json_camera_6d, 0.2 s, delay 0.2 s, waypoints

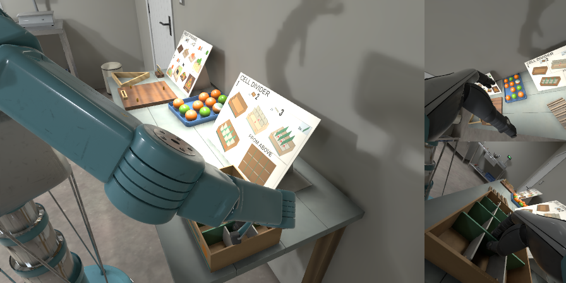R 57 215 691, -6 76 65, -39 -61 68, 0, tips 16 38 124, 21 52 126, 4 53 125. L -246 -457 722, 0 83 56, -58 46 -67, 96, tips 15 12 123, 21 -106 124, 4 -106 125. Base. Camera 623, 0 -83 -56
{"right": {"position": [0.057, 0.215, 0.691], "rotation": [-0.918, 0.216, -0.333, -0.393, -0.614, 0.685], "gripper": 0.000, "thumb": [0.016, 0.038, 0.124], "index": [0.021, 0.052, 0.126], "middle": [0.004, 0.053, 0.125]}, "left": {"position": [-0.246, -0.457, 0.722], "rotation": [0.814, 0.327, -0.480, -0.580, 0.459, -0.673], "gripper": 0.096, "thumb": [0.015, 0.012, 0.123], "index": [0.021, -0.106, 0.124], "middle": [0.004, -0.106, 0.125]}, "base": [0.000, 0.000, 0.000]}

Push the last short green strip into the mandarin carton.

{"right": {"position": [0.057, 0.215, 0.691], "rotation": [-0.918, 0.216, -0.333, -0.393, -0.614, 0.685], "gripper": 0.003, "thumb": [0.016, 0.036, 0.124], "index": [0.022, 0.055, 0.126], "middle": [0.004, 0.055, 0.125]}, "left": {"position": [-0.246, -0.457, 0.722], "rotation": [0.815, 0.328, -0.479, -0.580, 0.459, -0.673], "gripper": 0.096, "thumb": [0.015, 0.012, 0.123], "index": [0.021, -0.106, 0.124], "middle": [0.004, -0.106, 0.125]}, "base": [0.000, 0.001, 0.000]}
